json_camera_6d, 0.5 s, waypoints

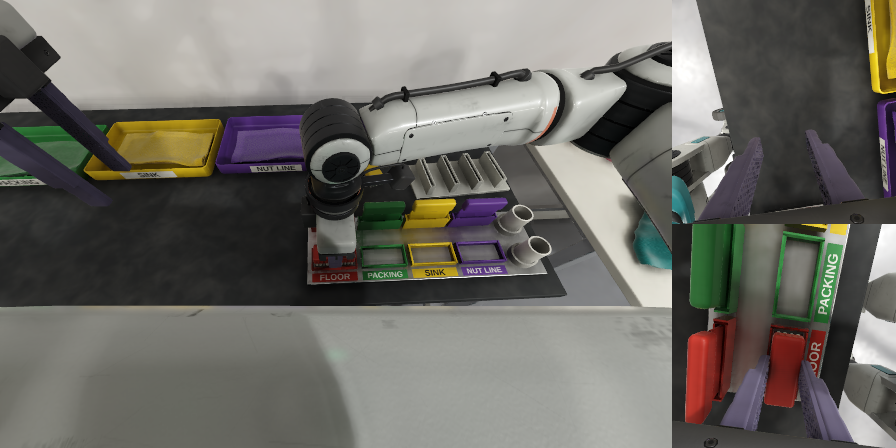R -3 53 448, 0 51 86, 5 86 -51, 33. L -311 -60 316, 0 50 87, -1 -87 50, 50. Base. Head 0 60. Camera 465, 0 -50 -87
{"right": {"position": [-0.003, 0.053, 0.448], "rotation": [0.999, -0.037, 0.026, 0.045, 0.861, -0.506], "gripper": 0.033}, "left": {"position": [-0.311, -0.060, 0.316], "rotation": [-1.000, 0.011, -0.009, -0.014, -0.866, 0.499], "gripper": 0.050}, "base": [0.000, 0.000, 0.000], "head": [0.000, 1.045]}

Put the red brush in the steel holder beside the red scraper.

{"right": {"position": [-0.003, 0.055, 0.452], "rotation": [0.999, -0.037, 0.027, 0.045, 0.862, -0.506], "gripper": 0.052}, "left": {"position": [-0.311, -0.060, 0.316], "rotation": [-1.000, 0.009, -0.010, -0.013, -0.865, 0.501], "gripper": 0.050}, "base": [0.000, 0.000, 0.000], "head": [0.000, 1.045]}
